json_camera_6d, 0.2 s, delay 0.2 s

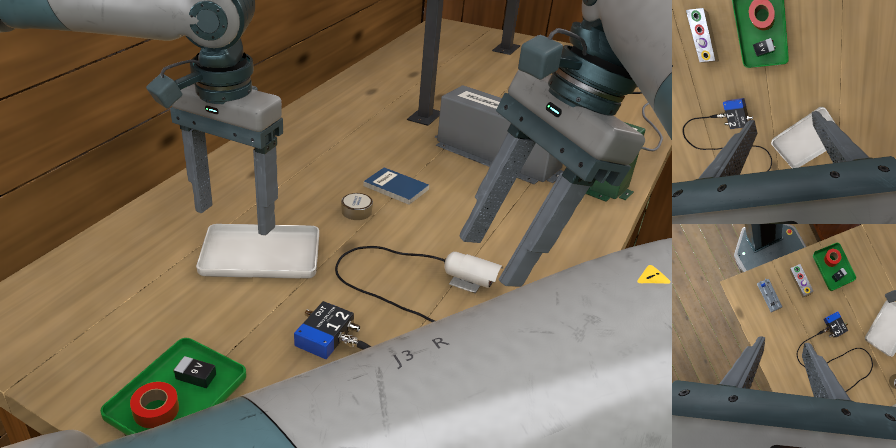R 156 27 674, -35 82 45, -40 -57 72, 60. L -130 -16 874, -1 82 57, -87 -29 40, 88. Camera 653, 1 -82 -57
{"right": {"position": [0.156, 0.027, 0.674], "rotation": [-0.846, -0.070, -0.529, -0.402, -0.568, 0.718], "gripper": 0.060}, "left": {"position": [-0.130, -0.016, 0.874], "rotation": [-0.491, 0.491, -0.720, -0.871, -0.290, 0.396], "gripper": 0.088}}

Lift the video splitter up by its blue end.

{"right": {"position": [0.130, 0.015, 0.702], "rotation": [-0.860, -0.350, -0.371, -0.120, -0.570, 0.813], "gripper": 0.043}, "left": {"position": [-0.051, 0.061, 0.853], "rotation": [-0.498, 0.491, -0.714, -0.867, -0.289, 0.406], "gripper": 0.082}}
